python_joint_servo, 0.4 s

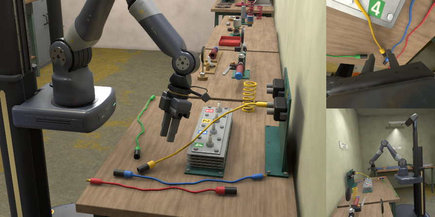R joints 20 43 91 -18 55 -44, 436 -199 104, -21 -20 -96, 59 -81 4, 38. Torso joints 492. Base. Camera 673 -1360 659, -20 91 -37, 98 21 0
arm.servo_j([0.351, 0.752, 1.582, -0.320, 0.961, -0.772])
arm.gripper.move(0.038)
torso.move(0.492)
base.move(0.000, 0.000, 0.000)

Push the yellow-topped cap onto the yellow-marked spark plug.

arm.servo_j([0.395, 0.851, 1.625, -0.500, 0.907, -0.793])
